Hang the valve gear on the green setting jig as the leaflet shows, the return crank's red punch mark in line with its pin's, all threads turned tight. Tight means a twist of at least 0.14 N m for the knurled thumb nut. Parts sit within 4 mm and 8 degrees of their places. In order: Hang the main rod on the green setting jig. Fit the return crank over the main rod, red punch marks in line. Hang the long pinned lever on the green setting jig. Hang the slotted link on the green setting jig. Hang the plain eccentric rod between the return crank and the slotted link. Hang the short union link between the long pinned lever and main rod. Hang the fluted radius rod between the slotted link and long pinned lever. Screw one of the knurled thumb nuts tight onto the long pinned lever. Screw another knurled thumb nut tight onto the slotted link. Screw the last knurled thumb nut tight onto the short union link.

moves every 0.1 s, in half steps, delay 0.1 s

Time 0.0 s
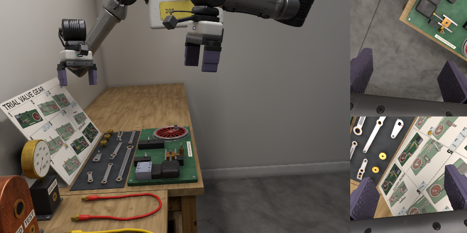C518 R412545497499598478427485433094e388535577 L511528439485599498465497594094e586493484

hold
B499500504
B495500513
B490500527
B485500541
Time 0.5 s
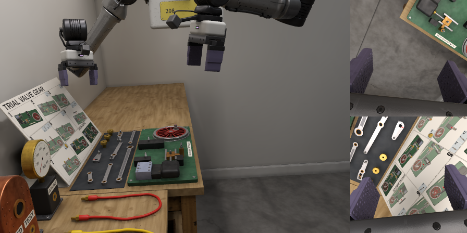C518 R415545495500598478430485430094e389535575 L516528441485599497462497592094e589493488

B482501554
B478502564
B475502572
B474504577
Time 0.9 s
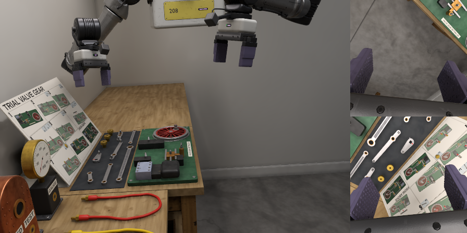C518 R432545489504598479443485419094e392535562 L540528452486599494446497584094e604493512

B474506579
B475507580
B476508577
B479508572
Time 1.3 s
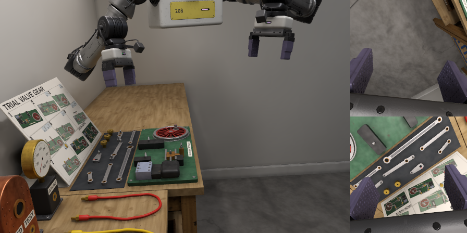C518 R457545485508598480463485409094e402535547 L571528474487599491429497570094e620493546

B482508564
B486508555
B489507543
B493504530
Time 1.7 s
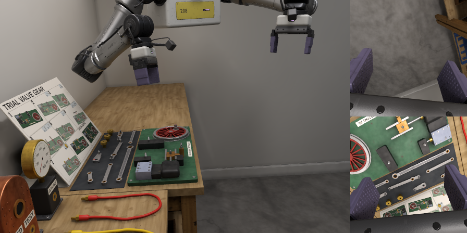C518 R477545485512598482478485404094e412535538 L592528493489599489418497557094e628493572

B496502515
hold
hold
hold
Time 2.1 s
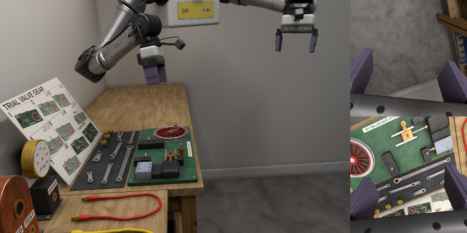C518 R480545485512598482480485403094e414535536 L594528496489599489417497555094e629493576

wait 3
R501500499500498500500
R507500499499494501500
R511500497497488500500
R518500496496482501500
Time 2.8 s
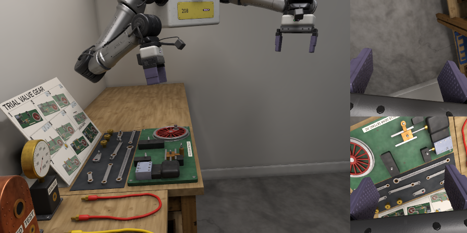C518 R481545485512598482483484403094e414535536 L594528496489599489417497555094e629493576

R524502496496476501500
R530502493493470501500
R534504494492464503500e510496479
R538502493490458504500e514496474
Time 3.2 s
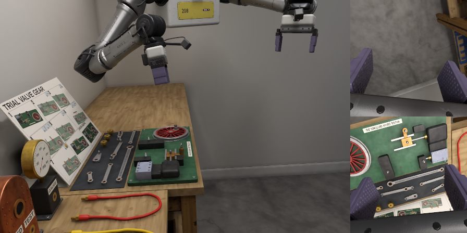C518 R486546484515597481501480402094e415534531 L594528496489599489417497555094e629493576

R544504493490452504500
R547504493489448506500
R548506494487444507500
R549506495486440509500
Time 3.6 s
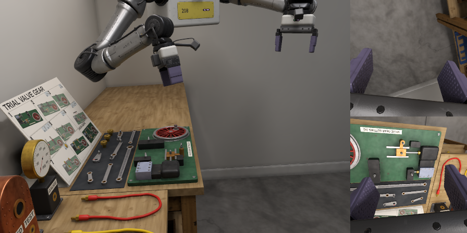C518 R495547483518596479536474410094e419532524 L594528496489599489417497555094e629493576

R549508495485434510500
R549510495482430510500e511476457
R547512495480428511500e510472456
R542514497479426516500e510470456
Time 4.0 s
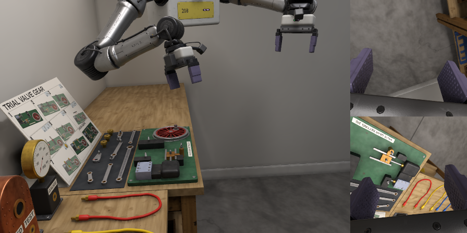C518 R505549482521595477574469441094e421527516 L594528496489599489417497555094e629493576

R540516497480424517500e511468457
R535518495479420519500e508464458
R528520494478418520500e507462459
R520524494476418521500e504460462
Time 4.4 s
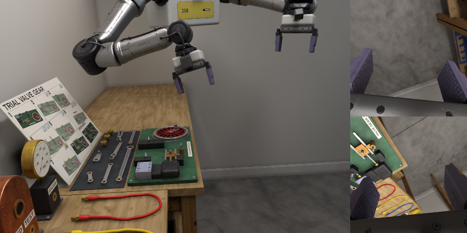C518 R513552481523594474597475494094e423520507 L594528496489599489417497555094e629493576

R513526493476418524500e503456463
R504528490476418527500e501454465
R496530487478418528500e498454467
R487534487478416528500e496452470
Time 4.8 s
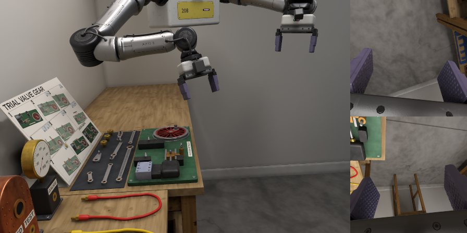C518 R515558479522593471586496551094e424511500 L594528496489599489417497555094e629493576

R479534485479418530500e494452475
R470532479479420533500e491452477
R463532478479422533500e490452482
R455534478482424533500e487452485
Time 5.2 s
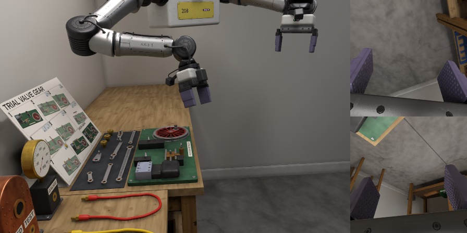C518 R511565476518593469541522588094e422501495 L594528496489599489417497555094e629493576

R446532478485426533500e486452489
R439530476486428534500e483454492
R436528476488430533500e480454494
R432528478489434531500e483460497
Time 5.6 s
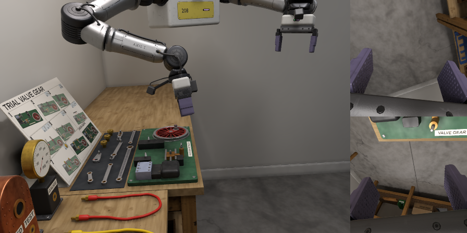C518 R499572471513593466485535592094e419492493 L594528496489599489417497555094e629493576

R428524479489436531500e477462503
R426522481492438531500e479464504
R426520484495442528500e480468506
R426520486496446527500e479470507
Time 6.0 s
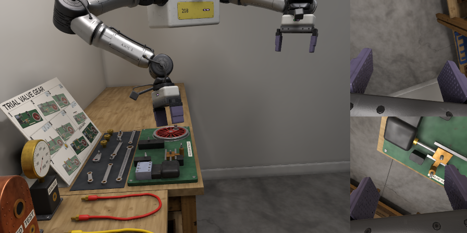C518 R484577466509593465440533573094e415484494 L594528496489599489417497555094e629493576

R426518492496450527500e482474507
R428516493497452525500e480472509
R432514495499454521500e480478511
R435514498500458520500e480478511
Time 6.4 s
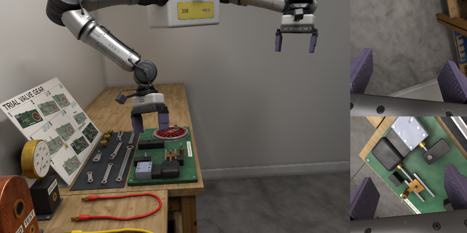C518 R470580464504594465413521545094e411479496 L594528496489599489417497555094e629493576

R441512500502462518500e485484510
R446510500500466517500e485484510
R452510503500470514500
R458508506502474513500
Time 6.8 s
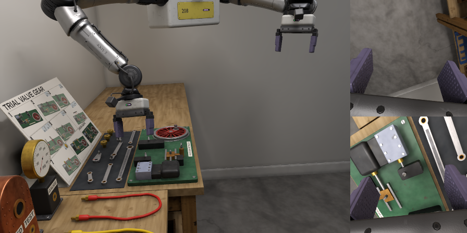C518 R458583464502594466403509520094e407476498 L594528496489599489417497555094e629493576

R462508505501478510500
R469506503500482508500
R475506503501486507500e494490503
R483504503501488504500
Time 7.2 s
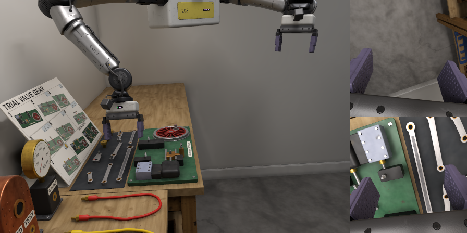C518 R450584465500594467400502506094e405475500 L594528496489599489417497555094e629493576

R490502501500492503500
hold
R499500501
hold
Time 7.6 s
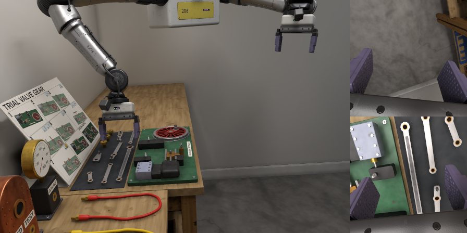C518 R448585466500594467400500501094e405475500 L594528496489599489417497555094e629493576

hold
hold
R500502489503500500460
R500510477507498501460e511508491
R500534480506498500460e520522486
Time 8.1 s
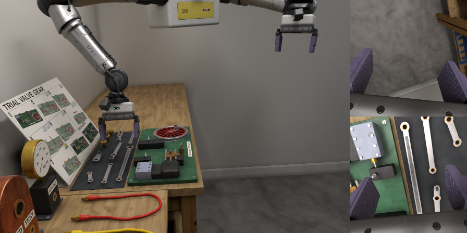C518 R448585464500595468400500501094e406475499 L594528496489599489417497555094e629493576

R499558493503500500500e528540483
R499568501500500500460e531546483
R500562500500500500460e528540486
R500546500500500500460
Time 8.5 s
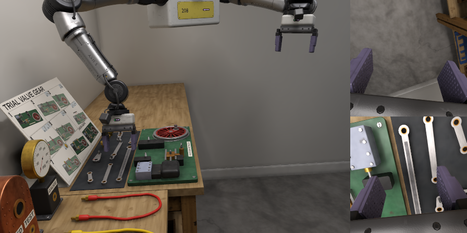C518 R448596462500596471400500500066e412483496 L594528496489599489417497555094e629493576

R501530501500500500463
R500516500
R500508500
hold
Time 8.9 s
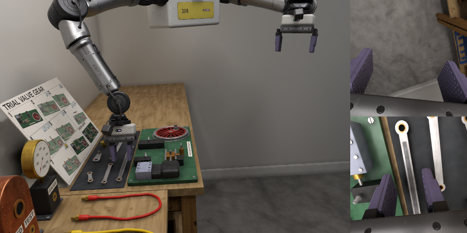C518 R448602462500596471400500500030e414486495 L594528496489599489417497555094e629493576

hold
hold
R499516496497500500500
R499530493497502500500
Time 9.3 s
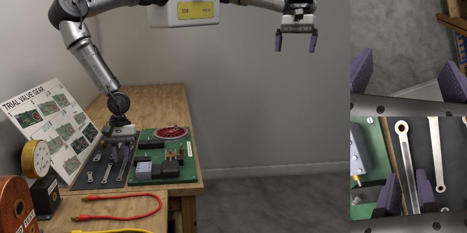C518 R448603462500595470400500500024e415487495 L594528496489599489417497555094e629493576

R501536496
R500526497
R499516499
hold
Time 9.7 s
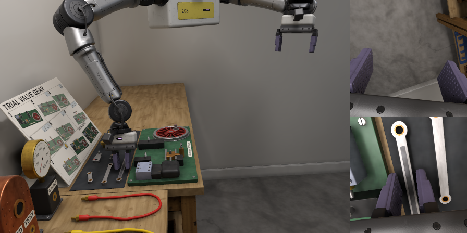C518 R448609461500595470400500501024e418491494 L594528496489599489417497555094e629493576

hold
R500500500500500500476
hold
hold
hold
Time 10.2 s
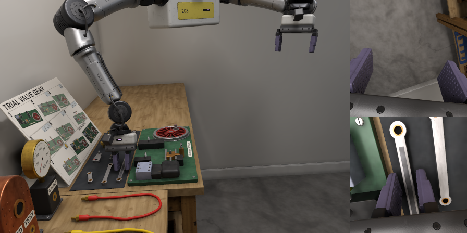C518 R448609461500595469400500501015e418491494 L594528496489599489417497555094e629493576

hold
hold
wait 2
R500480500
R503456503
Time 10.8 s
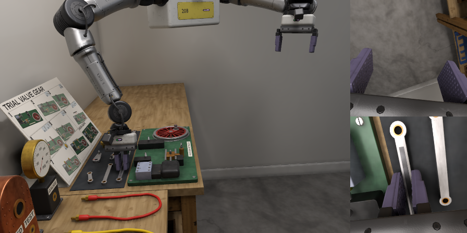C518 R448609461500595469400500501013e417491494 L594528496489599489417497555094e629493576

R511428508
R527416521500502500500
R557432542500504500500
R582460562500504500500
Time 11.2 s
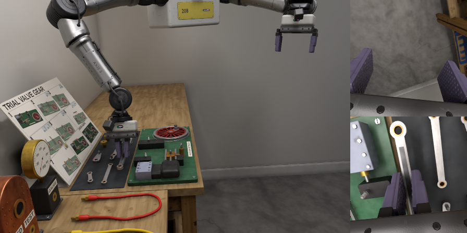C518 R452594464499595469400500502013e410482497 L594528496489599489417497555094e629493576

R600486573501506499500e537518477
R601496574501506499500
R598500574501506501500
R595500574501506501500
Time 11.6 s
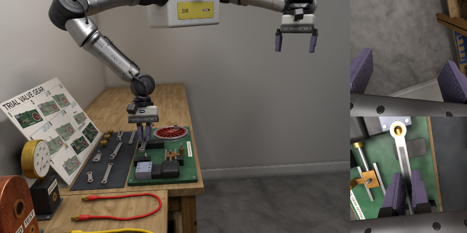C518 R471591479498595468400500506013e419488492 L594528496489599489417497555094e629493576

R585504564
R568510550501504499500
R540520531
R517524514
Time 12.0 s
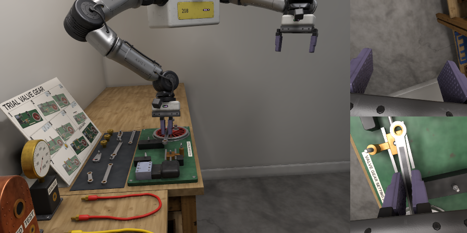C518 R487593491497595469400500510013e430496489 L594528496489599489417497555094e629493576

R503518503
R500508500
R500502500
hold
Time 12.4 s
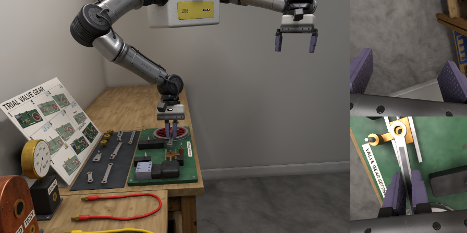C518 R488596492497595469400500510013e432498489 L594528496489599489417497555094e629493576

hold
R500504500503500500500
R500510500
R500514500
R500516500
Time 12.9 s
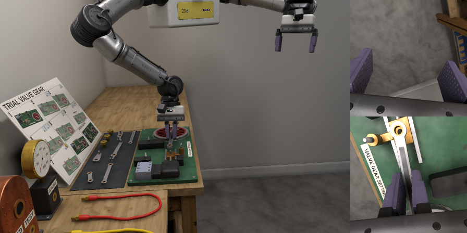C518 R488598492497595470400500509013e432499489 L594528496489599489417497555094e629493576

R500516500e511506497
R501516501
R500516500
R500514500
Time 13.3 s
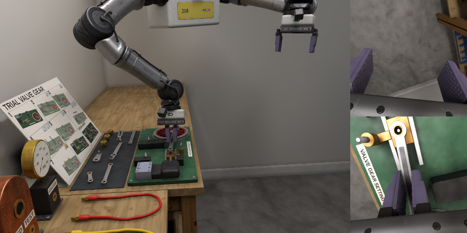C518 R488602492497595470400500509013e435501488 L594528496489599489417497555094e629493576

R500508500
hold
hold
R500500500500500500512
hold
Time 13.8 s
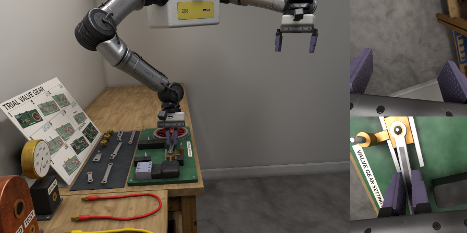C518 R488603492497595470400500509013e435501489 L594528496489599489417497555094e629493576

hold
hold
hold
hold
